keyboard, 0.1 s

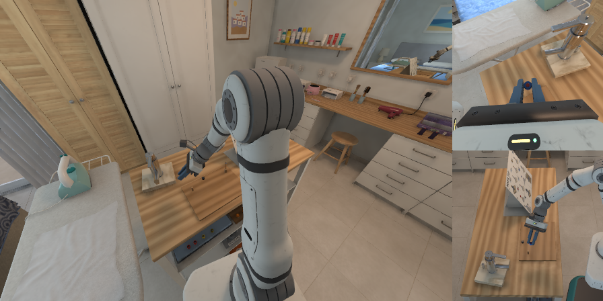R -198 505 441, -68 72 -13, -17 1 98, 16. Base. Camera 683, 0 64 77, 100 0 0

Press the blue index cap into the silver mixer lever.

> a18 r11 w12 e3 x16
